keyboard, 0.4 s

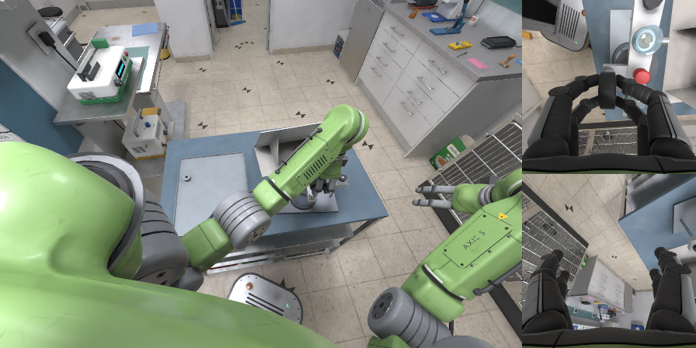R 503 489 215, 30 90 32, -90 15 42, 126, tips 18 -74 147, 18 74 147, -18 74 147, -18 -74 147. L 189 569 328, 1 100 -2, -1 2 100, 14, tips 19 13 145, 18 -17 145, -18 -17 145, -18 14 145. Base. Head 23 57. Camera 831, 0 84 54, 100 0 0

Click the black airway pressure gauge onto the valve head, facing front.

L> f5 x14
